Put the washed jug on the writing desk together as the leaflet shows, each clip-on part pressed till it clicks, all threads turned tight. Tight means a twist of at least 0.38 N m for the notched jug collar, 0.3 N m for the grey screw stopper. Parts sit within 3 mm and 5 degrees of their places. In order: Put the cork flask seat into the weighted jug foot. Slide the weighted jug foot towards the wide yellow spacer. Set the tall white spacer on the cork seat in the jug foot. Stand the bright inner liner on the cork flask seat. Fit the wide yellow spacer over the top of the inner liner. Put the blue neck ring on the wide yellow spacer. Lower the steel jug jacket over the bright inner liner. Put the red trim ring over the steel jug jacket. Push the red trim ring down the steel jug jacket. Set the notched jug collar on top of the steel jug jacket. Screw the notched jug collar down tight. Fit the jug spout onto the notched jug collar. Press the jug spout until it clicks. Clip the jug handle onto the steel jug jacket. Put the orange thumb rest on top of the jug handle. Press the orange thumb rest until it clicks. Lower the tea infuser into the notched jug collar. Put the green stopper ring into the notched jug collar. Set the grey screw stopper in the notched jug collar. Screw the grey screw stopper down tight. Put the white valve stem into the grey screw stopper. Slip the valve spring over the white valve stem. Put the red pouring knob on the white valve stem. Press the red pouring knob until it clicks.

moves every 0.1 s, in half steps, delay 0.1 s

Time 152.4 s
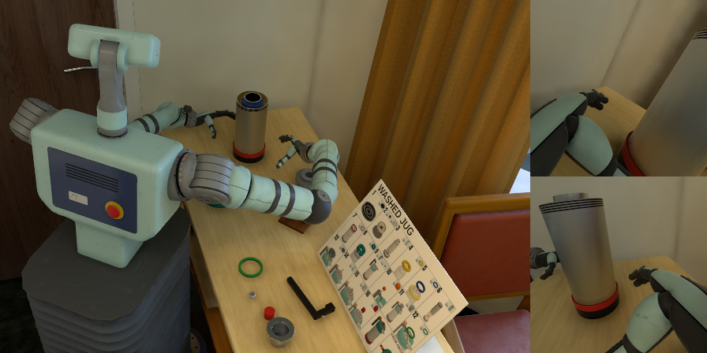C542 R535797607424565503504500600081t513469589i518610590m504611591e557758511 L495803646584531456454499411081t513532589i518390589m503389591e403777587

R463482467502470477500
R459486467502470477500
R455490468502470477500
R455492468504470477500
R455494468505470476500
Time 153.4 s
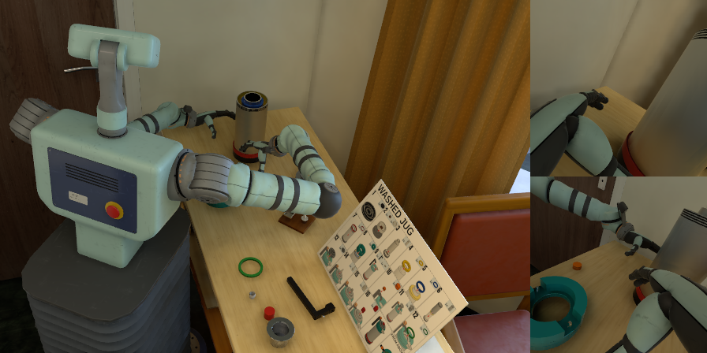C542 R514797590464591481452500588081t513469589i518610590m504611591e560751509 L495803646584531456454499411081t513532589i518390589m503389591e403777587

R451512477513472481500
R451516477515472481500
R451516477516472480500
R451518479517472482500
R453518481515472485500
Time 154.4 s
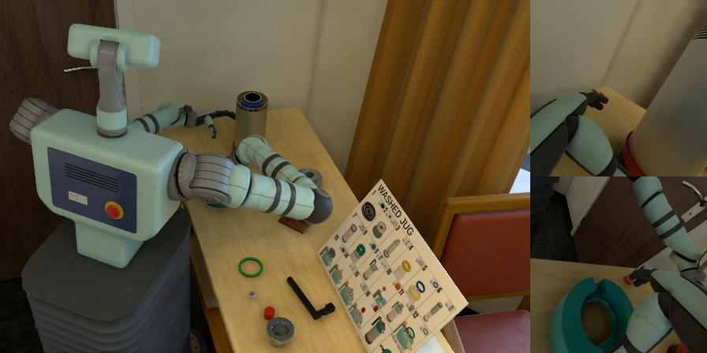C542 R493808581499600499416500555081t513469589i518610590m504611591e556759511 L495803646584531456454499411081t513532589i518390589m503389591e403777587

R498508498
hold
hold
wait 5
R498510498t499505505i500495504m500495504
R496520499
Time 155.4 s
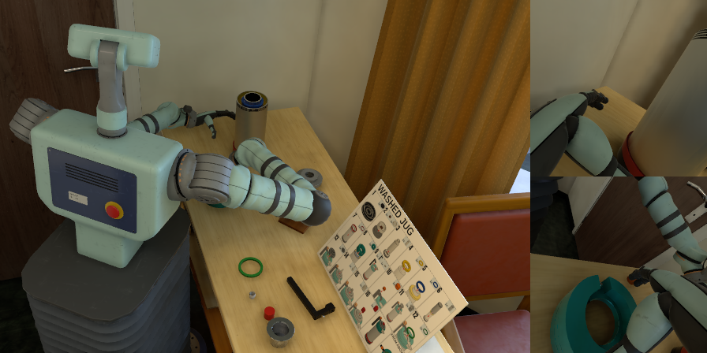C542 R493810581500600500416500554081t513469589i518610590m504610591e555761511 L495803646584531456454499411081t513532589i518390589m503389591e403777587

R494512499t500504504i500495504m500495504
R496502499500500498500i500495504m500495504
Rt500501501i500495504m500495504
Rt500502501i500495503m500495503
Rt500503502i500495504m500494504
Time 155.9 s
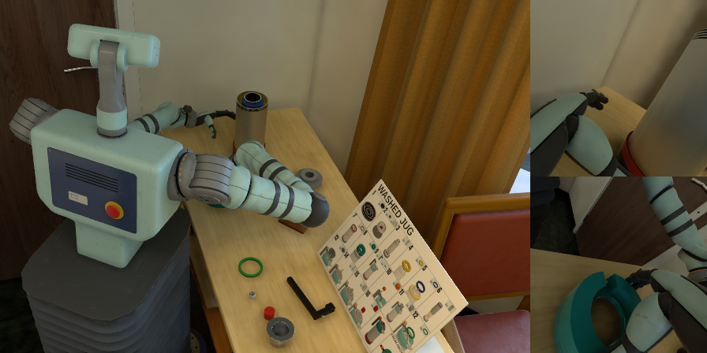C542 R492813581500600500416500554081t513474594i518602596m504602598e554762511 L495803646584531456454499411081t513532589i518390589m503389591e403777587

Rt500503502i500497502m500495503
Rt500499499i500499500m500499500
Rt500504502i500495502m500498500
Rt500511505i500491503m500496500
Rt500518508i500488504m500494501
hold
Rt500516507i499488505m500492503
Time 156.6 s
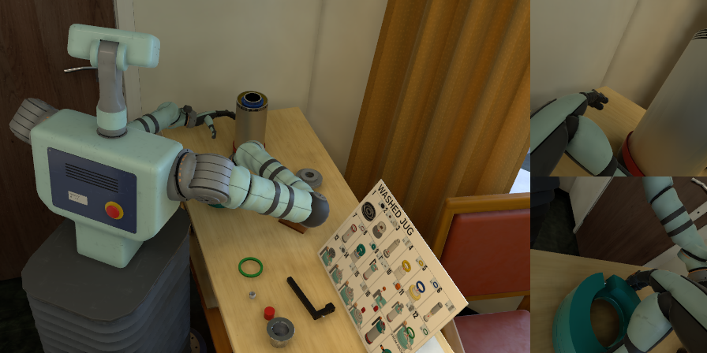C542 R492812581500600500416501554081t513478596i518598598m504598600e554762511 L495803646584531456454499411081t513532589i518390589m503389591e403776587

Rm500492502
Rt501515506
R500496498
R500480500
R500456502
R501430504500498500500t499514505
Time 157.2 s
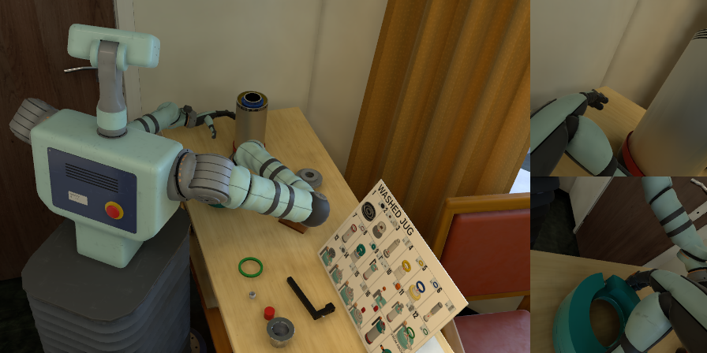C542 R493811581500600500416500554081t514479597i518598599m503598600e555761511 L495803646584531456454499411081t513532589i518390589m503389591e403777587

R502412508500496500500
R503402516
R505400524500502500500t498513505i500487505
R509400535
R511402543500502500500
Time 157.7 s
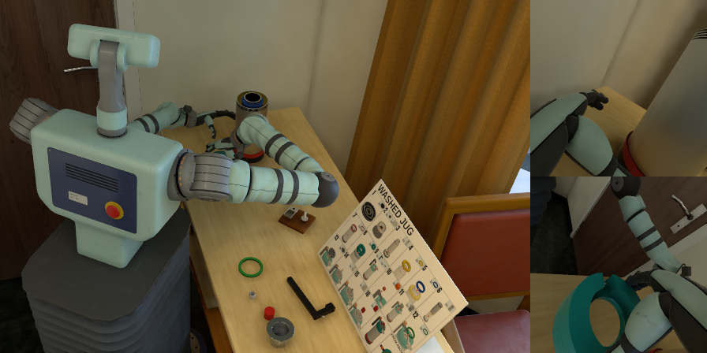C542 R494785586501600500416500554081t513479598i518598599m503598600e559744519 L495803646584531456454499411081t513532589i518390589m503389591e403777587

R510406549498504500500
R511410555500506500500
R514412558500506500500t500512504i499487504m501491502
R516416560500508500500
R519422566500510500500
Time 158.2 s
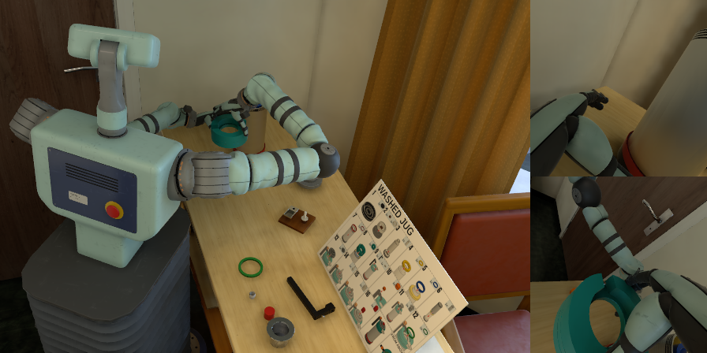C542 R498763600500600499418501557081t513479598i518598599m503598600e558733530 L495803646584531456454499411081t513532589i518390589m503389591e403777587

R525430573502510500500
R532448579502510500500
R537466584502512500500
R542486586502514498500
R542502579502514498500
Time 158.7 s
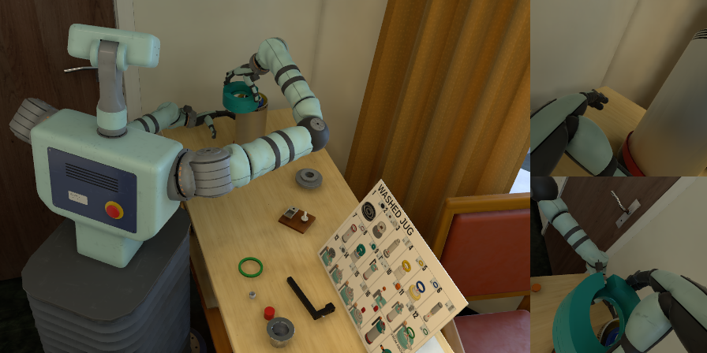C542 R507746623499600499424500565081t514479598i518598598m504598600e548724546 L495803646584531456454499411081t513532589i518390589m503389591e403777587

R535512564502510498500t498510504i499486505
R525516546502506498500
R515520524
R505520505
R500512498502502500500
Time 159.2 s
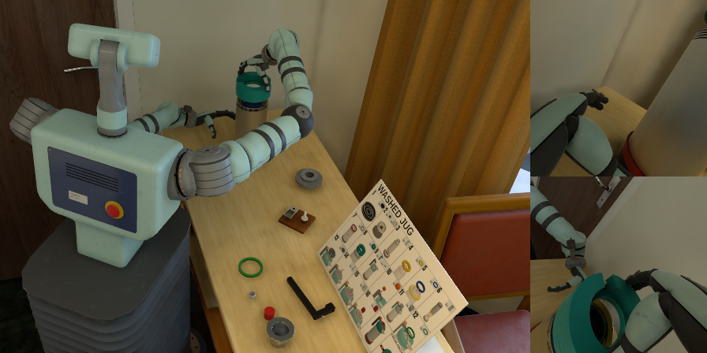C542 R514750637500600498429501570081t513479598i518598599m504598600e542724553 L495803647584531456454499411081t513532589i518390589m503389591e403777587

R498502498502502500500
hold
hold
hold
Rt500509504m500490503
R499496496
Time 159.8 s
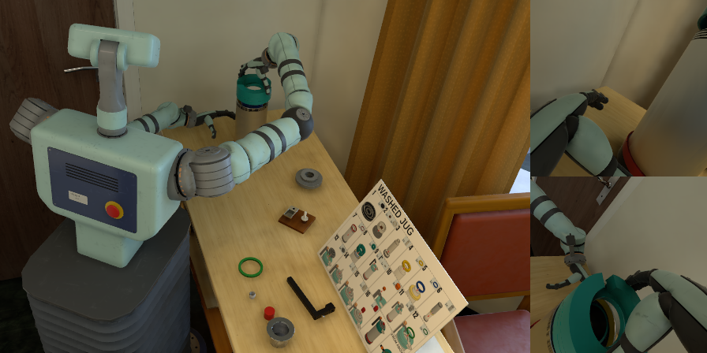C542 R515752637500600499429501571081t513479598i518598599m504598600e542726553 L495803647584531456454499411081t513532589i518390589m503389591e403777587

R499496494
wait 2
R498496498
hold
R496502499
R491512498t498510503m501491502
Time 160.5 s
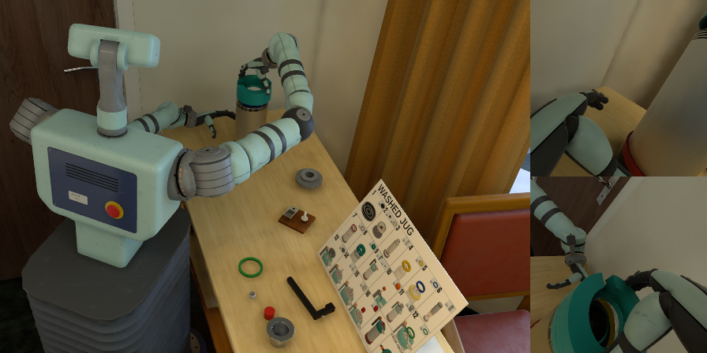C542 R515752637500600499429501571081t514478598i518597599m504597601e542726552 L495803647584531456454499411081t513532589i518390589m503389591e403777587

R491514498
hold
hold
R497496496
hold
R499496496502500498500t497508503i499485505m500490502
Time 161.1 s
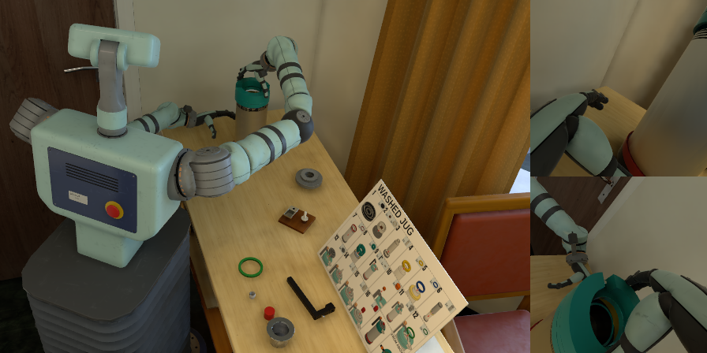C542 R514755637500600499429501571081t514479598i518598599m504598601e542727552 L495803647584531456454499411081t513532589i518390589m503389591e403777587

hold
R499500496
R499504496
R500504498
R498500498
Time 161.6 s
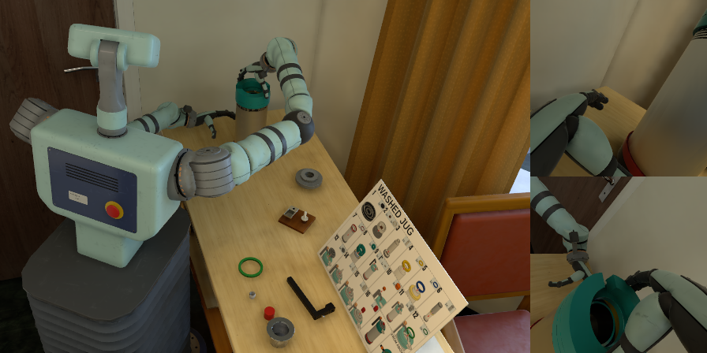C542 R514756637501600500429501571081t513479598i518598599m504598601e543728552 L495803647584531456454499411081t513532589i518390589m503389591e403777587

hold
hold
R499496494502500502500
R498496492505500503500
hold
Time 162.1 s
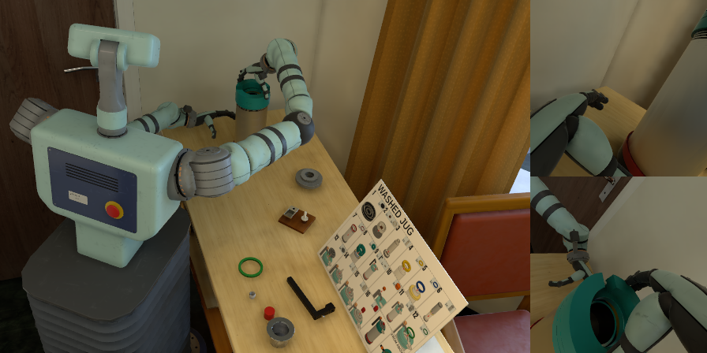C542 R514756636500600500429500571081t513479598i518598599m504598601e543728551 L495803647584531456454499411081t513532589i518390589m503389591e403777587

R499498496
R498502498
R498502498
R498500498498500498500
R496500501495500497500t500507503m501489502
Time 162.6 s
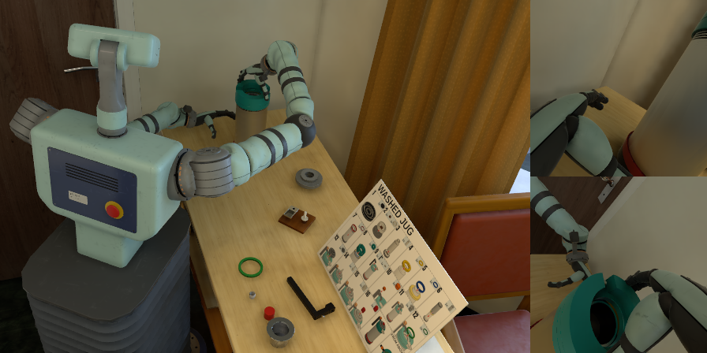C542 R514756636499600502429498571081t512479598i518598599m504598601e544729551 L494803647584531456454499411081t513532589i518390589m503389591e403777587

hold
hold
hold
hold
R498500498500502502500 L511496492t500495504i500505504m500506504
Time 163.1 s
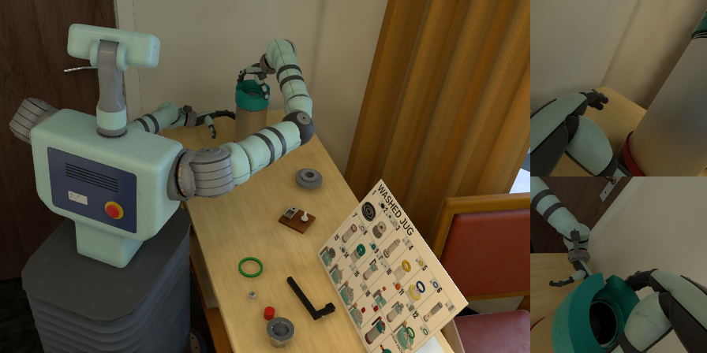C542 R514757636501600500429501571081t513479598i518597599m504597601e543728552 L494803646584531456454499411081t513532589i518390589m503389591e403777587

R498498498500504502500 L524496485
L535496479t500496504i500504504m500506504
R498498498502502502500 L542496475502500498500t500498502i500504503m500505504
L546494473i500504503
L544494473t500498501i500504503
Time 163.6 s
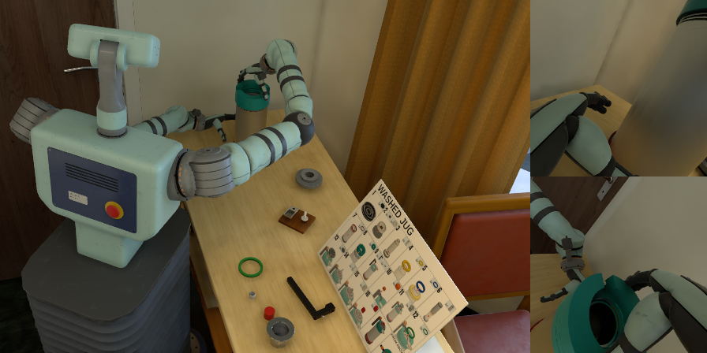C542 R514756637500600500431500572081t513479598i518597599m504597601e543729551 L505803641585531456454500411081t513526594i518397595m503397597e411774585

L535496479t500497502e525480503
L524494485t500498501i500499500e516482507
L509496492t500498501i500502501m500502501e511488504
Lt500500501i500501500m500501500e506492501
Lt500501500i500502501
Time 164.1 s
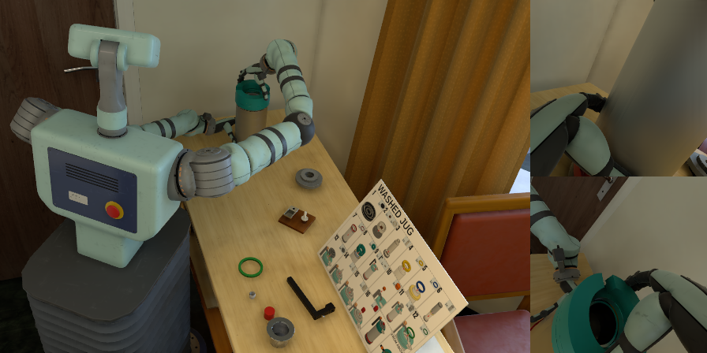C542 R514756637500600500431500572081t513479598i518597599m504597601e543728551 L511803638585531456454500411081t513524595i518399597m503399598e414772586

Lt500497502i500504502m500501501
L497494496t500499500i500501501
Lt500495503i500506504m500507505
Lt500490506i500509506m500511506
L495496497t500489506i500507504m500505503
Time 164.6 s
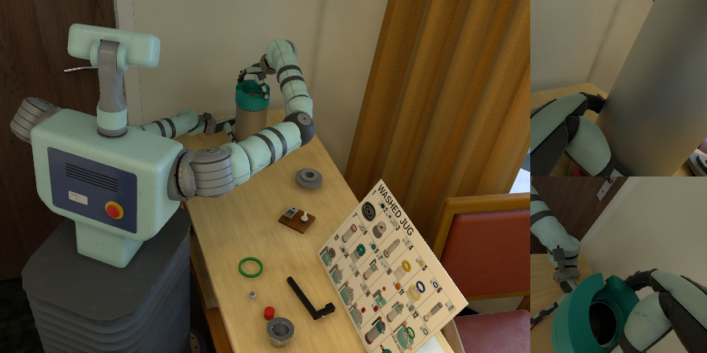C542 R514756637500600500431500572081t513479598i518597599m504597601e543728551 L511803638585531456454500411081t513521598i518403600m504403601e414771586

Li500505503m500505503
Lt500500499i500507502m500500499
Lt500499500i500508503m500501500
hold
Lt500497501m500502500
Lt500492503i500510504m500505502
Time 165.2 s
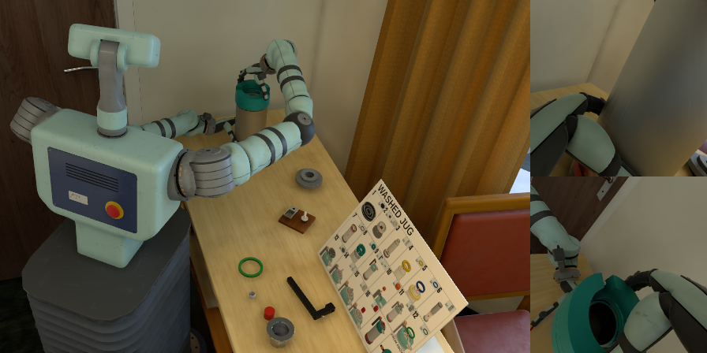C542 R514756637500600500431500572081t514478598i518597599m504597601e543728551 L511803639585531456454500411081t513516600i518407602m504408603e414772586

Lt500491503m500506502
Lt501491503i499512504
Lt501490503i499513504
Lt500488503i499513504
Lm500505501
hold
Rt497508503i499485505m500489503
R498498498502498502500
R498496498502486502500
R498496498502474500500
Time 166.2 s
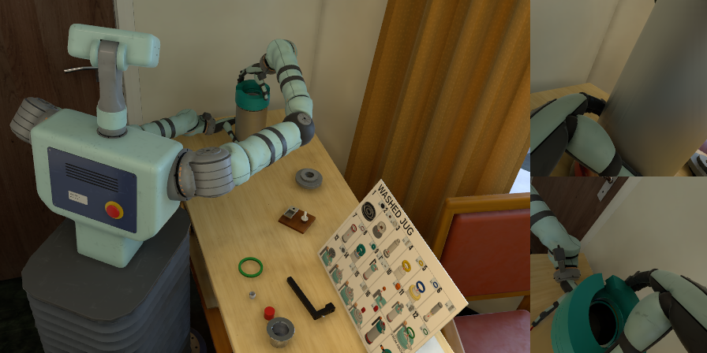C542 R514756637500600500430500572081t514478598i518597599m504597601e543729551 L511803639585531456454500411081t513515601i517407603m504409605e414772586

R498496498502468500500
R498496498502468502500
R497496496500468502500t492509503i502485505m503491502
R497496496500468500500
R497492496502478500500t488510503i504485504
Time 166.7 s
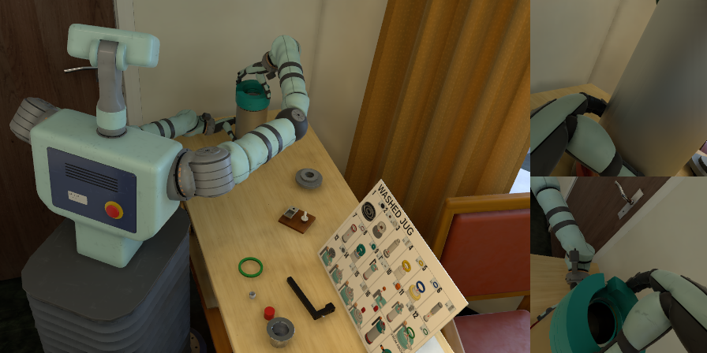C542 R514756637500600500414500551081t519478597i515596599m502595602e538728556 L511803639585531458455501411081t514514601i517408603m503409605e414772585

R497490496 Lt497490502i501512504m500506501
R497490496
hold
R495490497t491510503
R495492497500498502500
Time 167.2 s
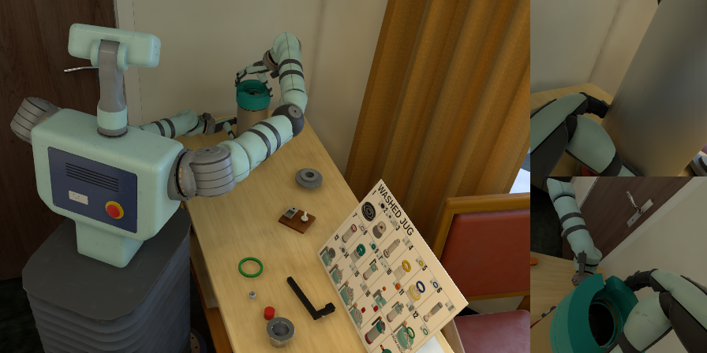C542 R514756637501600500410500544081t512479598i519596599m506597602e536727558 L511803639585531457455500411081t513513602i517409604m503411605e414772586

Rt496509503i500485505m498489502
R498496498
Rt498508503
R497494496
R497488496t499508503
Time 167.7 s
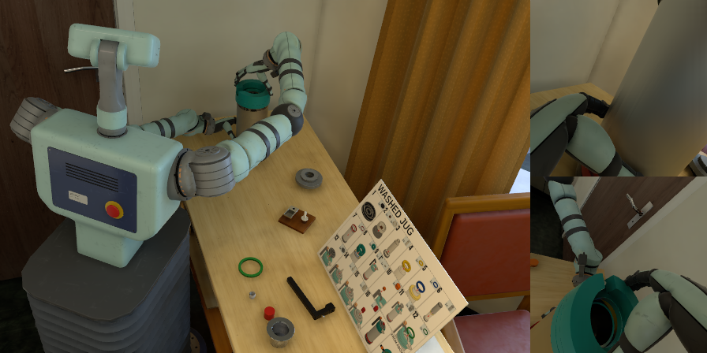C542 R514755637500600500410500543081t510479598i519596599m506597602e536727558 L511803639585531457454500411081t512513602i517409604m503411605e414772586

R498482498
R498478498t500509503m498489502
R497480496
R499488496
hold
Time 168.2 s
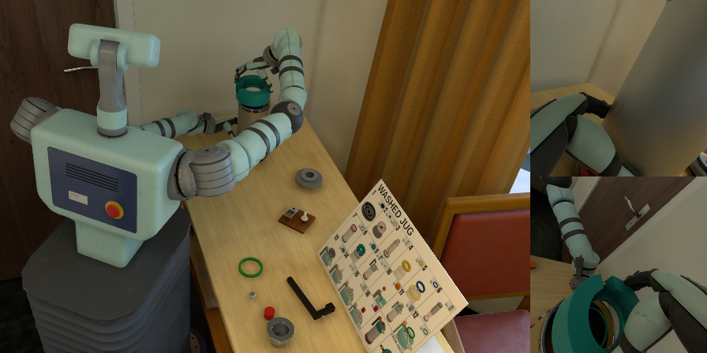C542 R514752637500600501410500543081t512479598i519596599m505597602e535725558 L511803639585531456454500411081t512513602i518410604m504411605e414772586

Rt500508503i499484505m498489502
R497496496
Lt500494501i500507502m500503500
Lt500498500i500502501m500501500
Lt500501500i500499500m500499500
